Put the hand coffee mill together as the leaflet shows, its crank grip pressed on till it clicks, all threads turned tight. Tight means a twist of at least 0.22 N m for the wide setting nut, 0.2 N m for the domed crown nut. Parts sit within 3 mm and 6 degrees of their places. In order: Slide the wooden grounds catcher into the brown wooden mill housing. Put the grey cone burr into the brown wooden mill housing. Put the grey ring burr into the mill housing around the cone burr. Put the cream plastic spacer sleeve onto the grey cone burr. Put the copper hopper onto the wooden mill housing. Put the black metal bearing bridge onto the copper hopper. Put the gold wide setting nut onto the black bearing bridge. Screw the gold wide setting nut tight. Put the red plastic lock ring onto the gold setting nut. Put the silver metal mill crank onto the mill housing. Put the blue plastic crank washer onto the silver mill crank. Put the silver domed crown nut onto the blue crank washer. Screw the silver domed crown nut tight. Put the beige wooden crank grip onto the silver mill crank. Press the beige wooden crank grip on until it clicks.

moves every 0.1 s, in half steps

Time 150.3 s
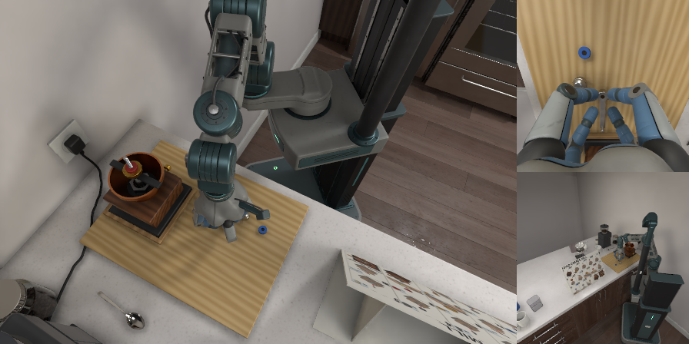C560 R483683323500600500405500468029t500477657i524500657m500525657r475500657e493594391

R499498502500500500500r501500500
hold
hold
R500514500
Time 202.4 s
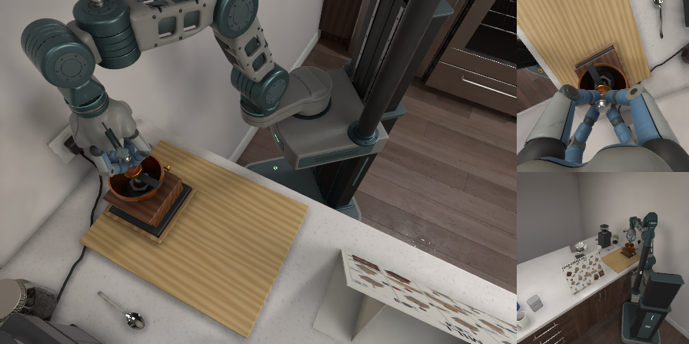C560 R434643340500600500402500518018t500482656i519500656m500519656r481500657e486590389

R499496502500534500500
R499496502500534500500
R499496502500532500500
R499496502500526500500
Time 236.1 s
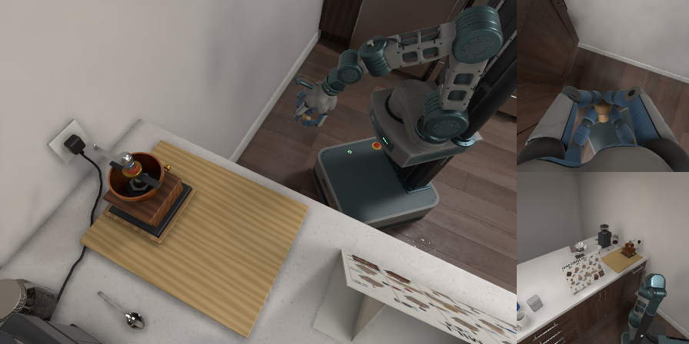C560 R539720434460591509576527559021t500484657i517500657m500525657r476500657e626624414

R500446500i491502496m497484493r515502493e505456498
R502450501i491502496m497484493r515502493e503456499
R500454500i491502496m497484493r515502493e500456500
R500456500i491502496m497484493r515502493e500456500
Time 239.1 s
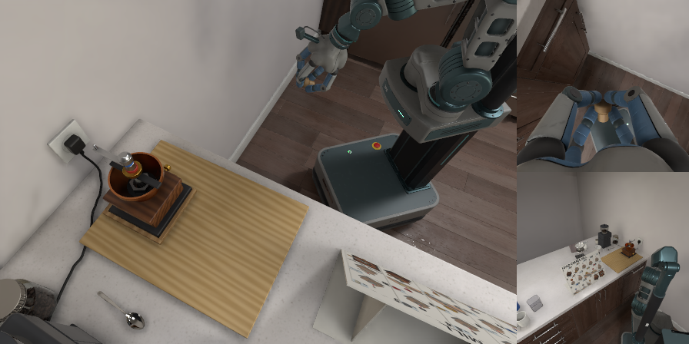C560 R535674428458591504568528568022t500484657i517500657m500524657r476500657e627586412

R487448470499484502500t499506498i491502496m497484493r516502493
R488448468499486502500t499505498i491502496m497485493r515502493
R490448467499486502500t499506498i491502496m497484493r516502493
R494448469499488502500t499506497i491502496m497485493r516502492e515506505
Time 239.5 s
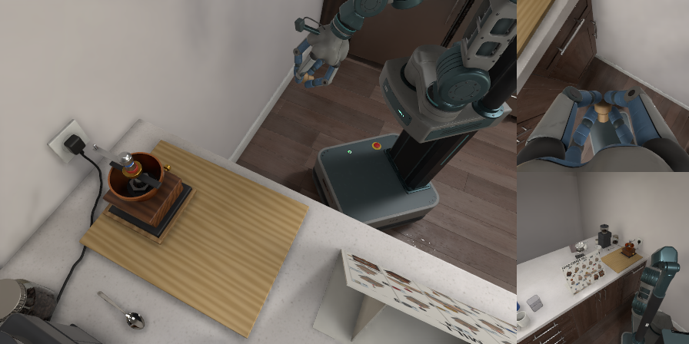C560 R533663421457590500560529574022t500484657i517500657m500524657r476500657e630586411

R498450471499488502500t499506497i491502496m497485493r516502492e516510514
R503454473499488502500t499507497i490502495m497483492r517502492e515514520
R500456476499490502500t499506498i491502496m497485493r515502493e515514522
R499462478499492502500i491502496m497485493r515502493e507492488
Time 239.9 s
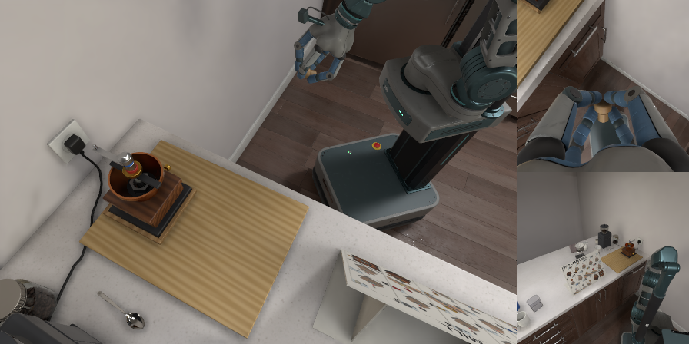C560 R532653415456590495553530579021t500484657i517500657m500524657r476500657e633588415

R503466477499492502500t499506497i491502496m497485493r515502492e506480467
R499472478499492502500t499507496i490502495m497483492r517502492e507494488
R503472484497490501500t499508495i488502493m497482491r518502490e504498495
R515468487497490501500t499507497i490502495m497483492r517502492e505504504
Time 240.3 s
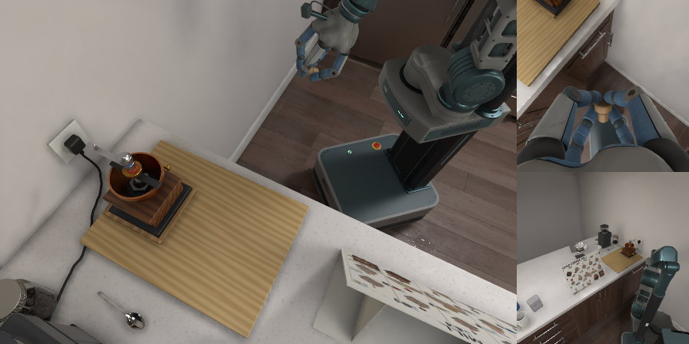C560 R534646410455589492548531582021t500484657i516500657m500524657r476500657e634586411

R500476485499492502500t499508496i488502494m497482491r518502491e506500496
R507480484500492500500t499509496i486502493m497480491r519502491e505506504
R506476487499492502500t499509495i486502492m497480490r519502490e506498496
R513478486497490501500t499509496i486502493m497481491r519502491e503530554
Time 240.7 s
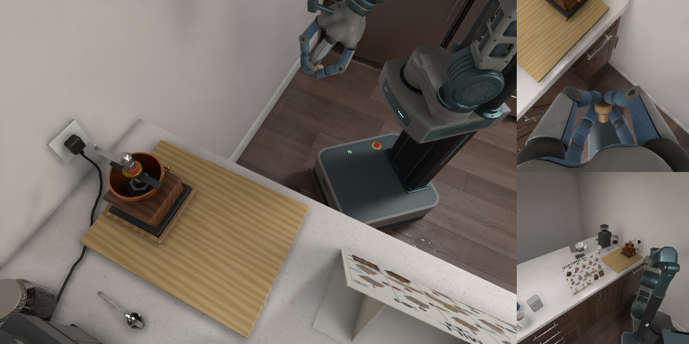C560 R535641407455589489543532585021t500484657i516500657m500524657r476500657e635586411

R504478486499490502500t499509496i486502493m497481491r519502491
R513482490499488502500t499509496i486502493m497481491r519502491
R515478496498486504500t499509496i486502493m497481491r519502491
R508480491499486502500t499507496i488502494m497483492r517502492
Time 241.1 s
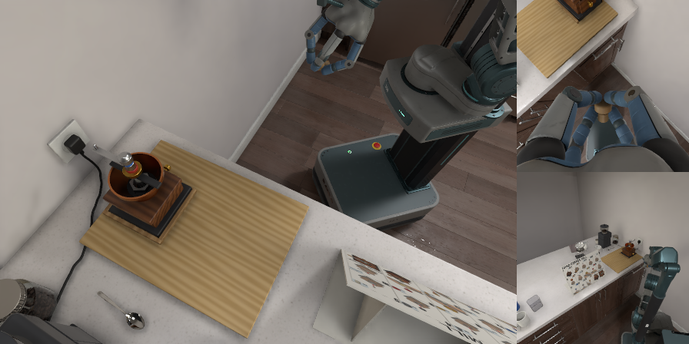C560 R537636404455588485536533587021t500484657i516500657m500524657r476500657e636590418

R509478484499486502500t499505498i492502497m497486494r514502494
R516478488497486503500t499505498i492502497m497486494r514502494
R519478495497484503500t499506497i490502495m497483492r517502492
R519480497497484501500t499508496i488502494m497481491r519502491
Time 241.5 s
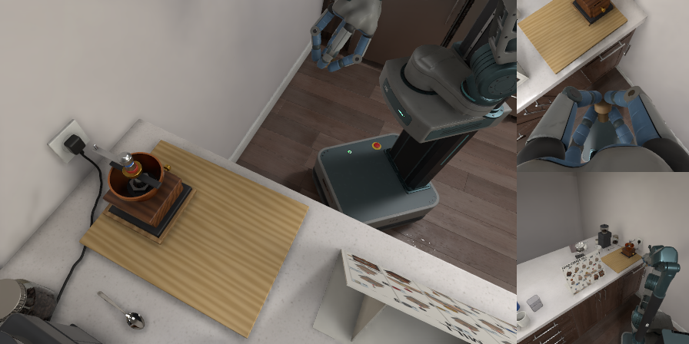C560 R539632402455587480527535590022t500484657i517500657m500524657r476500657e637589418

R521482496500482500500t499509496i486502493m497480490r520502490
R523484502497482501500t499509496i486502493m497479490r521502490
R524486504497482501500i486502492m497480490r520502490
R525486507497482501500t499509496i486502493m497481491r519502491
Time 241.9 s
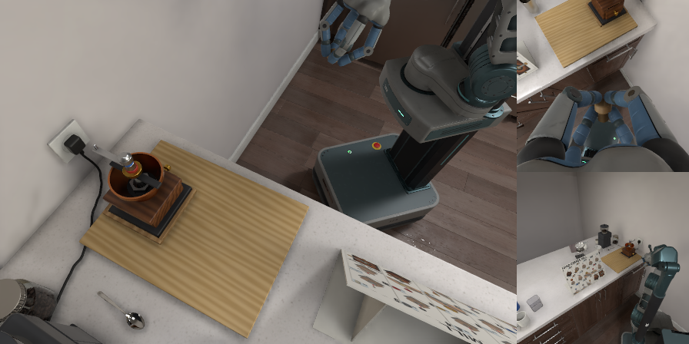C560 R545627401457586473514536592021t500484657i516500657m500524657r476500657e636589419

R529486508498480499500t499509496i486502493m497481491r519502491
R528488510498482499500t499509496i486502493m497481491r519502491
R524492510496484498500t499509496i486502493m497481491r519502491
R522496510496486498500t499509496i486502493m497481491r519502491
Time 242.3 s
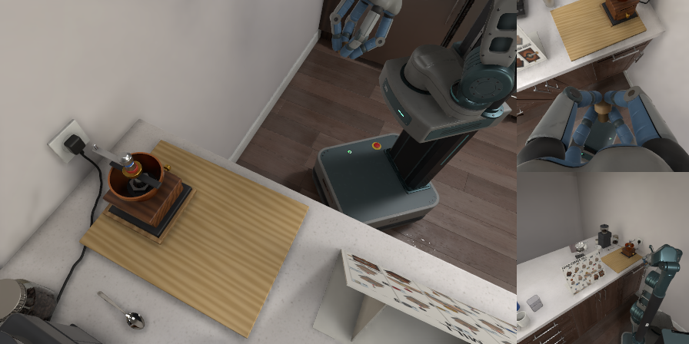C560 R551624403460586467502537593021t500484657i516500657m500524657r476500657e632588420

R518496510498488499500t499509496i486502493m496481491r519502491
R514498508499490497500t499506497i490502495m497484493r515502493
R508496506499494497500t499505497i492502496m497486493r514502493
R507500503500496500500t499505497i492502496m497485493r515502493
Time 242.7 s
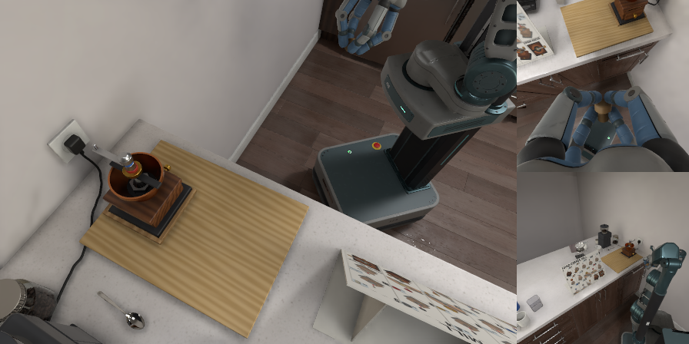C560 R554623405463585464496538593021t500484657i516500657m500524657r476500657e634584421

Rt499505497i492502496m497484492r516502492
Rt499505498i492502496m497484493r516502492
Rt499506498i492502496m497484493r516502492
R499498502t499506498i492502496m497484493r515502493
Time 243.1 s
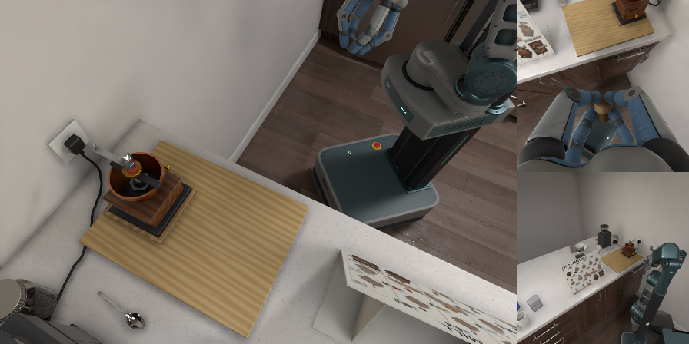C560 R554624405463585463494537593022t500484657i517500657m500524657r476500657e634584421

Rt499506498i492502496m497484493r516502493
Rt499506497i492502496m497484493r516502492
R500500500t499506497i492502496m497484493r516502492
Rt499506497i492502496m497484493r516502492
Ri492502496m497484493r516502493
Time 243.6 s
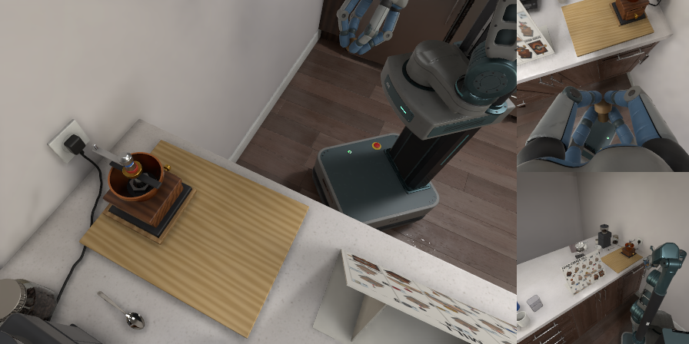C560 R554623405463585463494537593021t500484657i517500657m500524657r476500657e634584421

R498498499i492502496m497484493r516502493
R492496499i492502496m497484493r516502493
R486494496498498499500t499506497i492502496m497484493r516502492
R481492494497498501500t499506497i492502496m497484493r516502492
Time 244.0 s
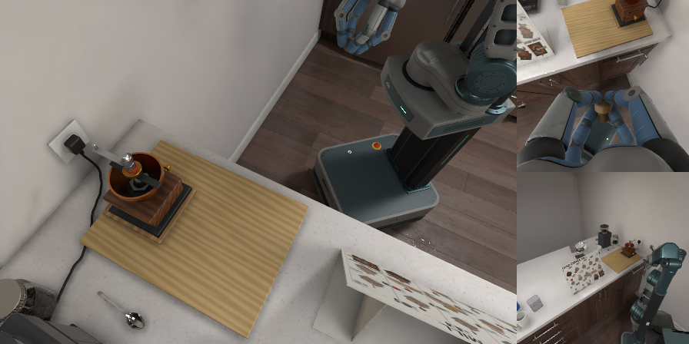C560 R552623404462585463494538592021t500484657i517500657m500524657r476500657e633585421

R480490491t499506497i492502496m497484493r516502492
R478490490498496499500t499506498i492502496m497484493r516502493
R478490490498496499500t499506498i492502496m497484493r516502493
R481490489496494498500t499506497i492502496m497484493r516502492
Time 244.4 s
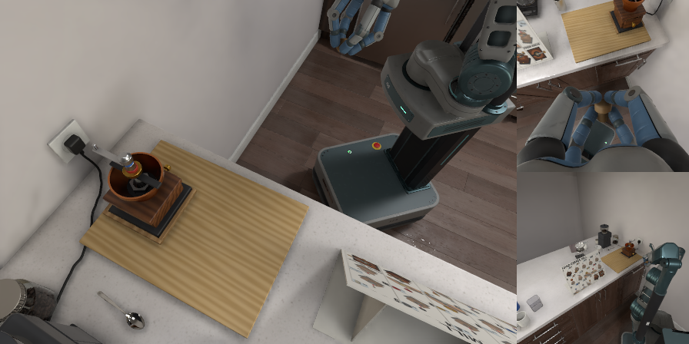C560 R548621402461584462493538592022t500484658i517500657m500524657r476500657e629584420

R481490487496494498500t499506497i492502496m497484493r516502492
R479492482496492498500t499506497i492502496m497484493r516502492
R479494478496490498500t499506497i492502496m497484493r516502493
R485498474495488498500t499506497i492502496m497484493r516502493
